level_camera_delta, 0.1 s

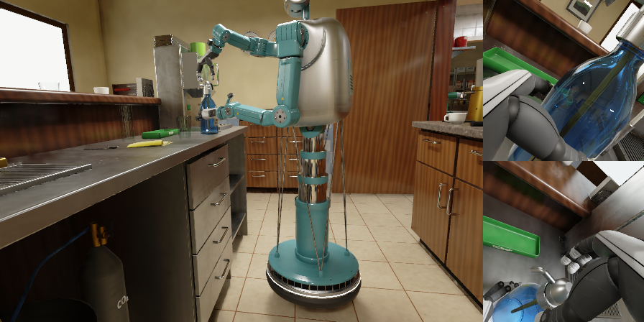R -173 -162 1480, 0 100 0, -78 0 62, 74, tips 16 4 125, 21 95 125, 4 91 125. L -175 34 1507, -16 25 96, 99 0 16, 89, tips 15 6 124, 21 -98 126, 4 -98 125. Base. Camera 1026, -1 18 98, 100 4 0

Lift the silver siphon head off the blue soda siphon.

R509488520500500500498t499501500i500499500m500501500 L500500500500500500485t500464501i499525501m500513500 B500500500
